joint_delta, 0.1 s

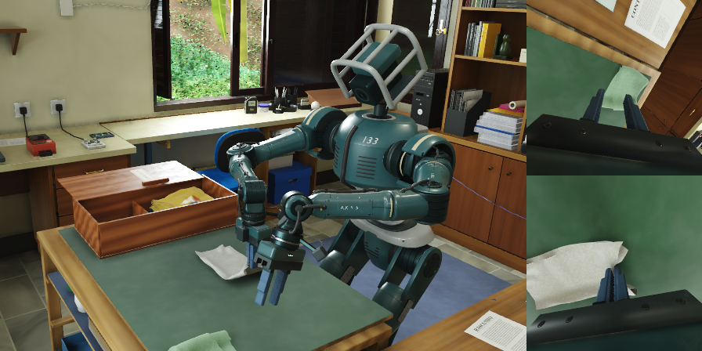R joints 78 11 -84 79 77 -88 67, 489 9 60, 2 4 -100, 0 100 4, 3. L joints 93 40 -93 70 78 -73 -48, 646 299 152, 37 7 -93, 91 17 37, 35. Torso joints 348. Base. Camera 1230 1089 764, -55 -77 -32, -82 57 3

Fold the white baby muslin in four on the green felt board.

R499511508507507502494497 B500500500
